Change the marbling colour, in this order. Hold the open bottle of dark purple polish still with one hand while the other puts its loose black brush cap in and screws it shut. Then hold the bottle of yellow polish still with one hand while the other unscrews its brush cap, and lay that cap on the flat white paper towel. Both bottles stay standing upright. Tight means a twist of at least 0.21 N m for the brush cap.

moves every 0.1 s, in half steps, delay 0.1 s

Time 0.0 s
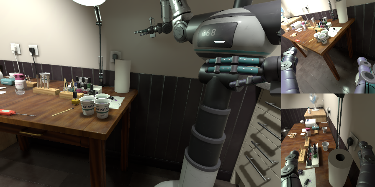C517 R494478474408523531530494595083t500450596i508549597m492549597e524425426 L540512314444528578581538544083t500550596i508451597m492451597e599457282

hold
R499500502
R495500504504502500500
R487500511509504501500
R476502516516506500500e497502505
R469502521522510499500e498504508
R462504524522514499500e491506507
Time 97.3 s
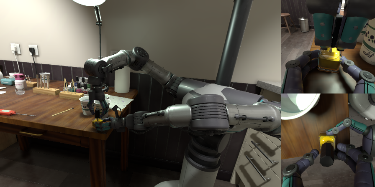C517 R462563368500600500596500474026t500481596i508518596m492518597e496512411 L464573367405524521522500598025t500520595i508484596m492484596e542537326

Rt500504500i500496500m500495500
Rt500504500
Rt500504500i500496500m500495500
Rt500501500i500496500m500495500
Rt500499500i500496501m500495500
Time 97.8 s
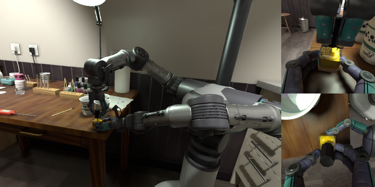C517 R462563368500600500596500474018t500484596i508514596m492513597e496512411 L464573367405524521522500598025t500520595i508484596m492484596e542537326

Rt500499500i500496501m500495500
Ri500496500m500495500
Ri500495500m500499500
Ri500494500
hold
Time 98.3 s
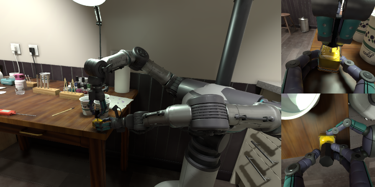C517 R462563368500600500597500474015t500483596i508509597m492510597e496512411 L464573367405524521522500598025t500520595i508484596m492484596e542537326

Rt500504499i500497499m500495499
Rt500509497i500494496m500492497
R497502501t500513495i500491494m500489495
Rt500510496i500492496m500491496
Rt500508497
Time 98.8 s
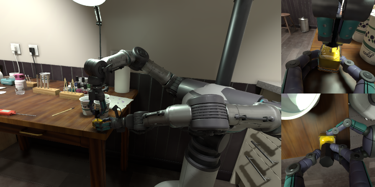C517 R462563368500600500597500474012t500485595i508508596m492509597e496512411 L464573367405524521522500598025t500520595i508484596m492484596e542537326

R498500499500488500500t500509497m500490496
R498500499500466500500t500511496i500490496m500489495 Lt500464476m500530483
R500500500500440500500t500512496m500488495
R500500500500418500500i500489495
R498500499500406500500t500510497i500491497m500490496
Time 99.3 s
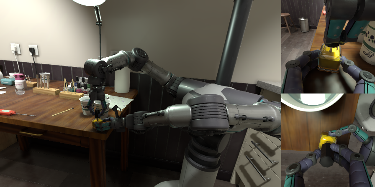C517 R462563368500600500600500507012t500485595i508508596m492508597e495513412 L464573367405524521522500598025t500520595i508484596m492484596e542537326

R498500499500402500500t500508497i500493497m500492497
R498500499500400500500t500510496i500491496m500491496
R500500500500400500500t500511496i500489496m500489496
R500500500500400500500t500512495i500488495m500488495
R498500499500400500500
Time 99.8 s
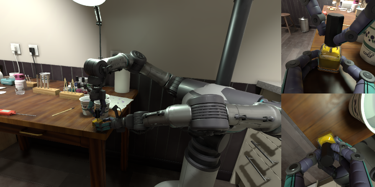C517 R462563368500600500554500584011t500485595i508509597m492508597e493516414 L464573367405524521522500598025t500520595i508484596m492484596e542537326

R499500497500400500500t500510496i500489495m500490495
R501500498500400500500t500512496i500488495m500489495
R501500498500400500500
R501500498498400499500
R501500498498400499500
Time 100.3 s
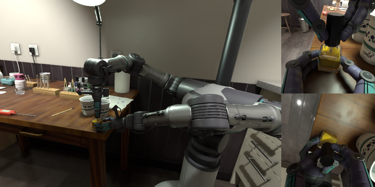C517 R462563368500600500464499593011t500486596i508509597m492508597e492519414 L464573367405524521522500598025t500520595i508484596m492484596e542537326

R501500498500402500500
R501500498500402500500
R501500498501400498500
R500500500501400498500
R501500498500400500500
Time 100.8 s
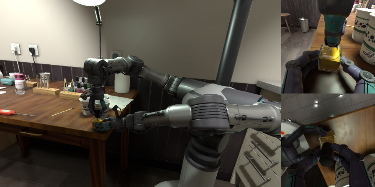C517 R462563368500600500404500527011t500486596i508509597m492508597e491521415 L464573367405524521522500598025t500520595i508484596m492484596e542537326

R501500498500400500500
R501500498501400498500
R502500501501408498500
R502500501500424500500
R502500501500450500500
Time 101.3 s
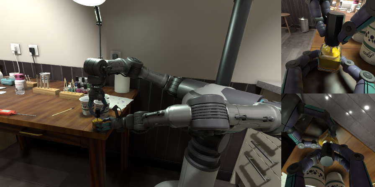C517 R462562368499600500419500442011t500486596i508509597m492508597e491523415 L464573367405524521522500598025t500520595i508484596m492484596e542537326

R502500501501478498500
hold
hold
hold
hold
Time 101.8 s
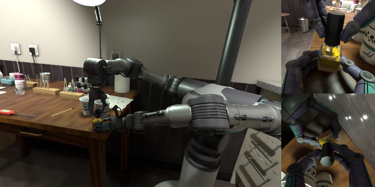C517 R462562368500600501429500429011t500486596i508509597m492509597e490524415 L464573367405524521522500598025t500520595i508484596m492484596e542537326

hold
hold
hold
hold
hold
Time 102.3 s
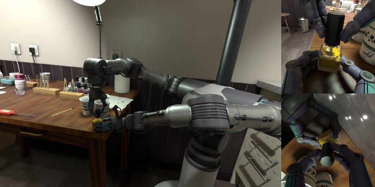C517 R462562368500600501429500429011t500486596i508509597m492509597e490524415 L464573367405524521522500598025t500520595i508484596m492484596e542537326

hold
hold
hold
hold
hold
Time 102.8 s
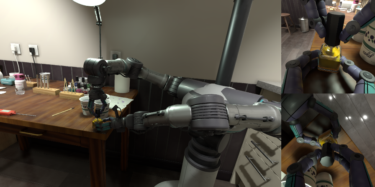C517 R462562368500600501429500429011t500486596i508509597m492509597e490524415 L464573367405524521522500598025t500520595i508484596m492484596e542537326

Rt500512495i500489496m500487494
hold
hold
hold
hold
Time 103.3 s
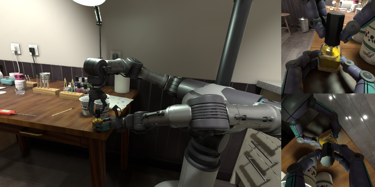C517 R462562368500600501429500429011t500486596i508509597m492509597e490524415 L464573367405524521522500598025t500520595i508484596m492484596e542537326

hold
Li500530482m500530482
hold
hold
hold
